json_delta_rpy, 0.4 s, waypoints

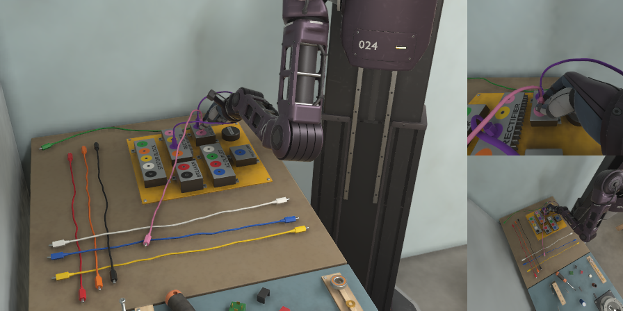R -63 -430 54, 8 -64 -76, -99 -17 4, 0, tips 14 31 105, 13 50 106, 6 38 54, -9 36 48, -19 35 43. Base. Camera 1222 -39 829, -81 -20 -55, -23 97 -1

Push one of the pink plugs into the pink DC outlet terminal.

{"arm": {"position": {"x": 0.7, "y": -0.2, "z": -6.5}, "rotation": {"roll": 0.1, "pitch": -0.1, "yaw": 0.0}, "thumb": {"thumb_x": -0.1, "thumb_y": 18.3, "thumb_z": -7.1}, "index": {"index_x": 3.3, "index_y": -18.9, "index_z": -7.0}, "middle": {"middle_x": 0.0, "middle_y": 0.0, "middle_z": -0.2}, "ring": {"ring_x": -0.1, "ring_y": 0.1, "ring_z": -0.1}, "little": {"little_x": 0.3, "little_y": 0.1, "little_z": -0.1}}, "base": {"forward": 0.1, "left": -0.1, "turn_left": 0.0}}
